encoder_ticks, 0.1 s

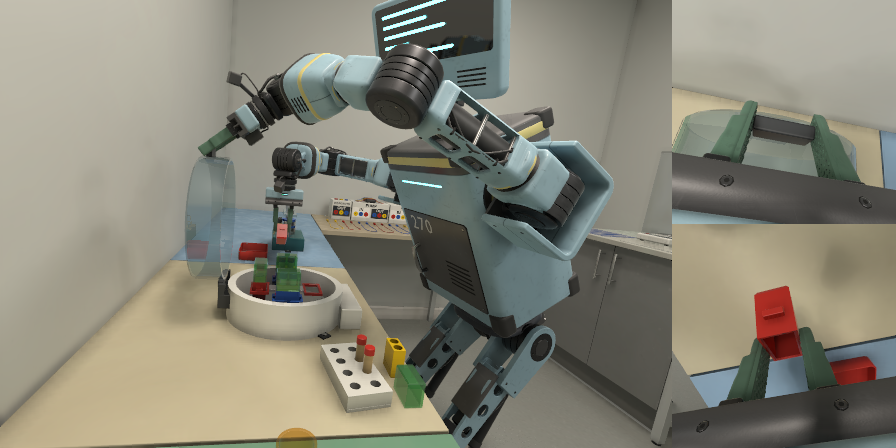R joints 127 67 -99 120 -86 89 -28, 431 -321 156, 0 0 -100, 99 -16 0, 29. L joints 144 0 -100 73 72 -68 70, 650 -83 369, 75 -12 -65, -16 -99 0, 50. Torso joints 396. Base. Camera 640 729 366, -34 -93 -17, -94 33 10
3498,2810,927,3413,1067,3058,1728,29,3689,2048,916,2875,2869,1272,2850,50,396,0,0,2048

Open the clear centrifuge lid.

3497,2809,927,3413,1067,3058,1729,25,3668,2033,896,2832,2823,1314,2858,44,397,0,0,2048
